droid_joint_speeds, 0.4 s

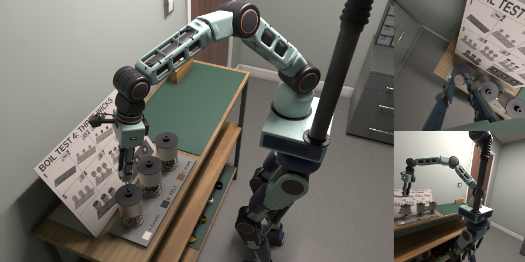R joints -45 42 20 65 -17 65 20, 404 544 258, 13 15 -98, 71 -70 -1, 30. Torso joints 416. Base. Camera -32 1083 1004, 28 -69 -67, -93 -38 0

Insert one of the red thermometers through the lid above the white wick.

[0.00, 0.02, -0.01, 0.04, -0.01, -0.05, 0.01, 0.82, 0.000, 0.000, 0.000, 0.000]
